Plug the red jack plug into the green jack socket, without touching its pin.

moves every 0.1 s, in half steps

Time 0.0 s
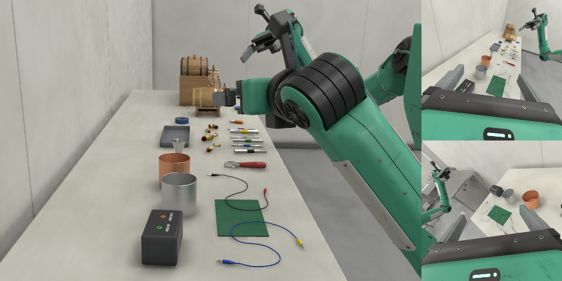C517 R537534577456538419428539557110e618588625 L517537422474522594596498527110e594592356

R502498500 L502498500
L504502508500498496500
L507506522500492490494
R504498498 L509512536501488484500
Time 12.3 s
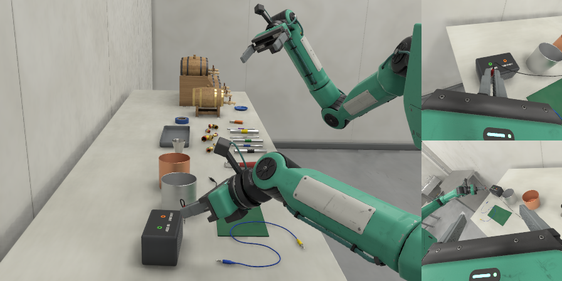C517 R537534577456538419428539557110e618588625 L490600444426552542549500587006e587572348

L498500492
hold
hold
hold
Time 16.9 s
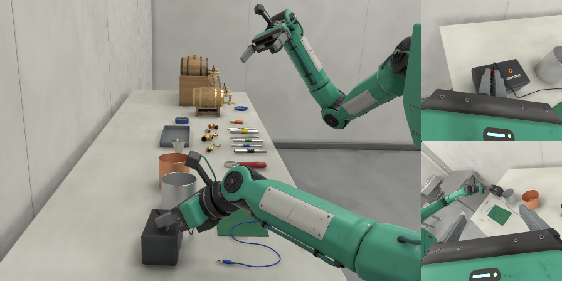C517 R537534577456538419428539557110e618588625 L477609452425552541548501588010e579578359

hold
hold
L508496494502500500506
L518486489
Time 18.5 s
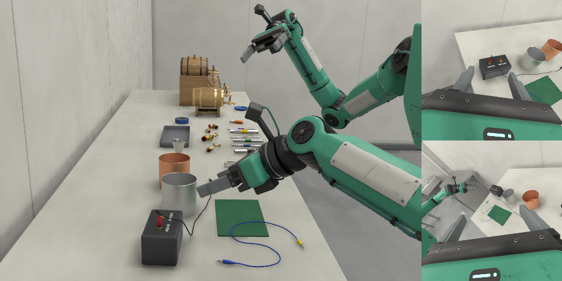C517 R537534577456538419428539557110e618588625 L502583438425552541548501588070e594563339

hold
hold
hold
hold
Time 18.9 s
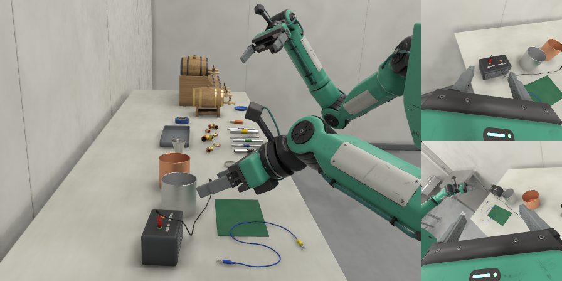C517 R537534577456538419428539557110e618588625 L502583438425552541548501588070e594563339

hold
L502498498
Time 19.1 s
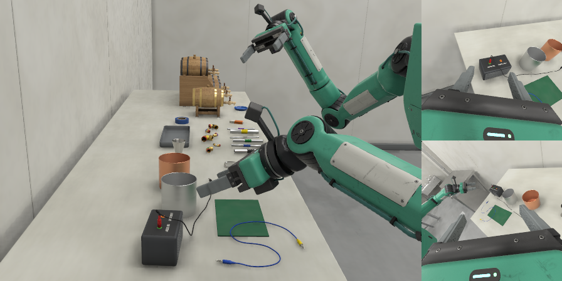C517 R537534577456538419428539557110e618588625 L502583438425552541548501588070e594563339

done
